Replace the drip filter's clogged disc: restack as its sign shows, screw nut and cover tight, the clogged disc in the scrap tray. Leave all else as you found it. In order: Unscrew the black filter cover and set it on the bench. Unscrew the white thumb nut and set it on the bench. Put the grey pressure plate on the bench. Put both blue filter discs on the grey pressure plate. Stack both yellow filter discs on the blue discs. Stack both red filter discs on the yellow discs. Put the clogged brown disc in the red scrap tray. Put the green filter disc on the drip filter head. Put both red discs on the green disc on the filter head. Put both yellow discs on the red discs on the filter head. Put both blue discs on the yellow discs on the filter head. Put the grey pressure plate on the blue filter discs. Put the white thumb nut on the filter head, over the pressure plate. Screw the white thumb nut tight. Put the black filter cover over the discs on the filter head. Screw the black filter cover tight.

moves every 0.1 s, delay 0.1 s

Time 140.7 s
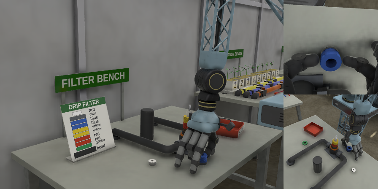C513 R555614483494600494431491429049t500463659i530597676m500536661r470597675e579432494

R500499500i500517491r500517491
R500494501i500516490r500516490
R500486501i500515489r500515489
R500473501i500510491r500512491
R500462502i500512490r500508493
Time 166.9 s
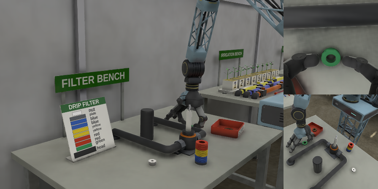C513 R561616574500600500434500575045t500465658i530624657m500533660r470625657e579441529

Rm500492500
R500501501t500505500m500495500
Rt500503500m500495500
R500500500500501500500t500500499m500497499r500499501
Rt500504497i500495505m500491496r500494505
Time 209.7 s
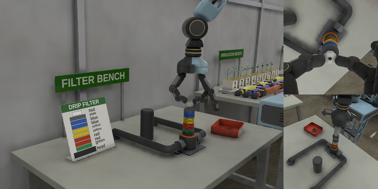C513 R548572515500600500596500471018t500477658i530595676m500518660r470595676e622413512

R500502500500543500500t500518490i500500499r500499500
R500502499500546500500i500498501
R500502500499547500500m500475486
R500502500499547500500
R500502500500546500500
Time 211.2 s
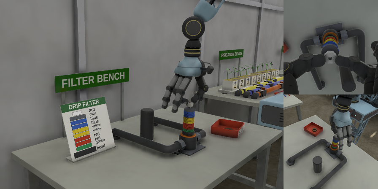C513 R548572515500600500404500471018t500478658i530595676m500519660r470595676e618412499

R500502501500545500500
R500502501500545500500
R500502501500545500500
R500503501500545500500
R500503501500545500500
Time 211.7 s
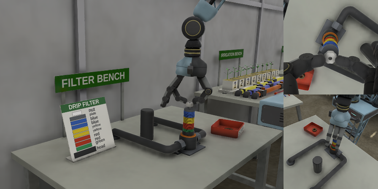C513 R548572515500600500410500544018t500478658i530595676m500519660r470595676e617412495

R501502502500545500500
R501503502500545500500
R501503502500545500500e496501490
R501502501500545500500
R501503501500546500500
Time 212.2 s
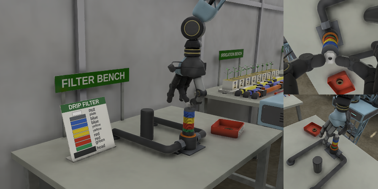C513 R548572515500600500471500596018t500477658i530595676m500519660r470595676e616412490

R501503501500546500500
R501503501500545500500
R501503501500545500500
R501502501500545500500
R501502501500545500500
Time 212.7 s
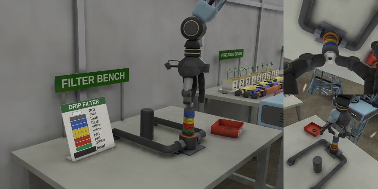C513 R548572515500600500552500585018t500477658i530595676m500519660r470595676e614412486

R501503501500546500500
R501503501500546500500
R501503500500547500500
R501503500500547500500e494502486
R501503500500546500500
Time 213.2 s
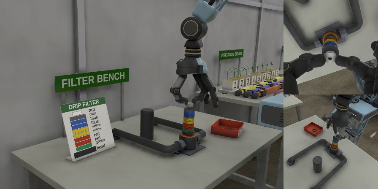C513 R548572515500600500599500517018t500477658i530595676m500519660r470595676e613413481

R501503500500540500500
R501503500500531500500
R501502501500518500500
hold
hold
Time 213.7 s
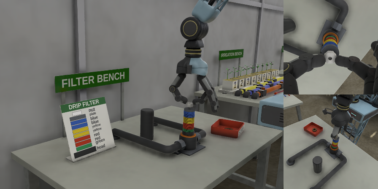C513 R548572515500600501593500463018t500477658i530595676m500519660r470595676e612414477

R501503501499501500500t500512493m500483492
Rt500504498m500494498e495502495
R501502501500500500500t500499500m500500501
Rm500501500
Rt500499500
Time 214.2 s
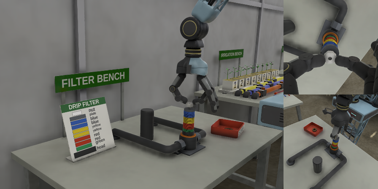C513 R549573515500600500593500463018t500477658i530595676m500518660r470595676e611414476

R500502500500497500500t500498500m500502500
R500501500500485500500t500496500m500504500
R500501500500472500500t500493500i500510495m500508500r500510495
R500500501500462500500i500517491m500506500r500517491
R500499500500457500500t500498500i500517490m500503500r500517490
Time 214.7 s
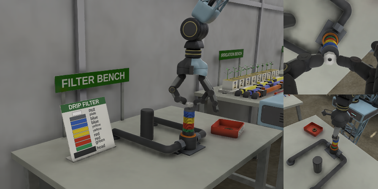C513 R549573515500600500600500491029t500472658i530600674m500524660r470600674e612414479

R500499500500455500500t500501500i500515490r500516489
R500500501500455500500i500512491r500513490
R499500501500455500500i500511491r500510493
R499500500500455500500r500506495
R500500500500455500500r500503497
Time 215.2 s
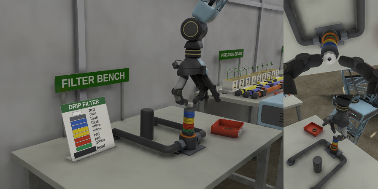C513 R548573515500600500573500568031t500472658i530622659m500526660r470623659e613413485

R500500500500454500500
R500499500500454500500i500501499r500503497
R500499500500455500500r500503497
R500500500500455500500r500503497
R500500500500455500500
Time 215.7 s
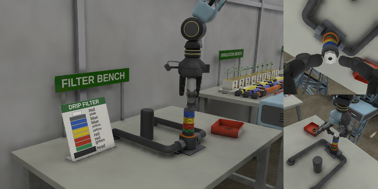C513 R548573515500600500488500599031t500472658i530625657m500526660r470619662e615412489

R500500500500455500500r500506495
R500500500500455500500
R500500500500455500500r500505496
R500500500500455500500r500503497
R501500500500454500500
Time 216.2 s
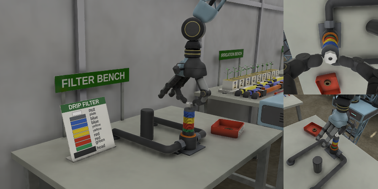C513 R548573515500600500418500557031t500472658i530625657m500526660r470623658e616412494

R500500500500454500500
R500500500500455500500
R500500500500455500500
R501500500500455499500
R501499500500455499500
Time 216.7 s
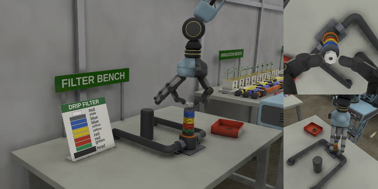C513 R548573515500600500401500483031t500472658i530625657m500526660r470625657e617412498

R500499500500455500500
R500500500500455500500
R500500500500455500500
R500500499500455500500
R500500499500455500500e502500504
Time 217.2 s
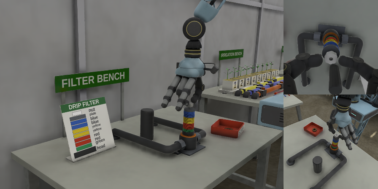C513 R548573515500600500447500415031t500472658i530625657m500526660r470625657e619412502

R500500500500455500500
R500500500500454500500
R501500501500454500500
R500500500500455500500
R500500500500455500500
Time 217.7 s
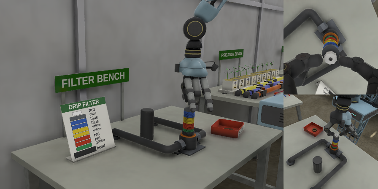C513 R548573515500600500530500405031t500472658i530625657m500526660r470625657e620413506

R500500500500455500500
R500499500500456500500
R500499500500460500500
R500500500500469500500
R501501500500483500500
